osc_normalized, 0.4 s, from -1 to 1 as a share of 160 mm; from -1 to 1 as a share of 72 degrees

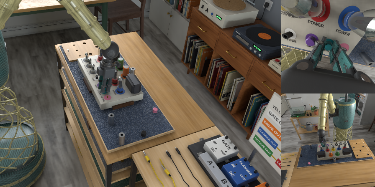R 640 -393 92, -13 -1 -99, 6 -100 1, 21. Base. Camera 306 -1494 1096, 33 67 -67, 92 -38 8

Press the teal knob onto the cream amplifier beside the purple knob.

[0.001, -0.001, 0.042, 0.002, 0.004, -0.001, 0.36, 0.000, 0.000, 0.000]
